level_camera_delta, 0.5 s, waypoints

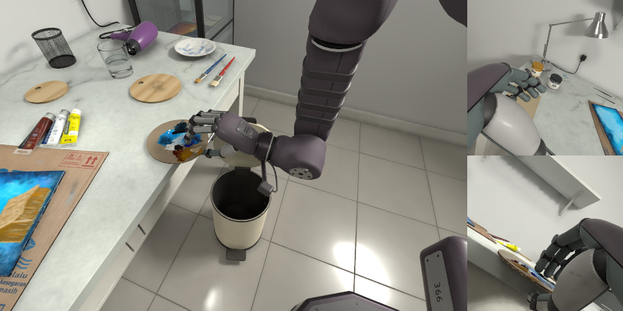R -84 393 367, -79 56 27, -52 -83 19, 25, tips 15 21 139, 21 60 140, 4 61 140, -13 62 136, -28 65 121. L -252 121 -340, -24 53 81, 96 2 27, 114, tips 15 24 137, 21 -109 141, 4 -109 141, -13 -110 136, -28 -111 118. Camera 1148, 1 76 65, 100 -2 0

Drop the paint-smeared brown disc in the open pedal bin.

R499500500500500501499t500502500i500502500m500501500r500500500l500500500 L500500500500500500500
